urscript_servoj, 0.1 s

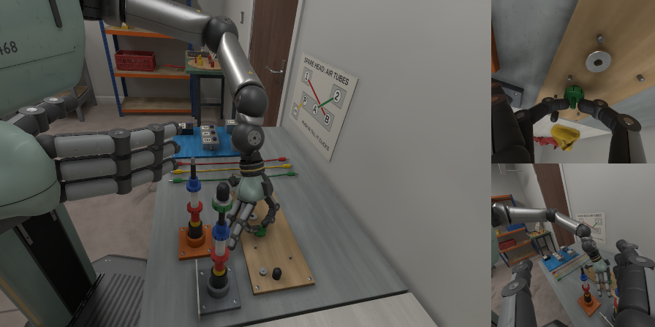R joints -17 40 41 139 -67 36 158, 368 -189 372, 30 95 -7, 94 -30 -12, 126, tips 0 -75 145, 23 74 147, 0 74 147, -23 74 147. L joints 79 23 -106 90 -44 -15 14, 573 -14 35, 25 -35 -90, 74 67 -5, 10, tips 0 15 129, 23 -103 129, 0 -12 131, -23 -102 129. Torso joints 774. Base. Camera 531 -424 503, -3 83 -56, 99 9 9
servoj([-0.2974, 0.7004, 0.7071, 2.4183, -1.1655, 0.6319, 2.7520]) # right
rq_move(0) # right
set_thumb([0.000, -0.075, 0.145]) # right
set_index([0.023, 0.074, 0.147]) # right
set_middle([0.000, 0.074, 0.147]) # right
set_ring([-0.023, 0.074, 0.147]) # right
servoj([1.3751, 0.3937, -1.8457, 1.5681, -0.7705, -0.2603, 0.2479]) # left
rq_move(235) # left
set_thumb([0.000, 0.015, 0.129]) # left
set_index([0.023, -0.103, 0.129]) # left
set_middle([0.000, -0.012, 0.131]) # left
set_ring([-0.023, -0.102, 0.129]) # left
set_torso([0.774])
set_base([0.000, 0.000, 0.0000])

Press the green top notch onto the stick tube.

rq_move(252) # left
set_thumb([0.000, 0.012, 0.129]) # left
set_middle([0.000, -0.007, 0.131]) # left
set_ring([-0.023, -0.103, 0.129]) # left
set_base([0.000, 0.000, 0.0001])
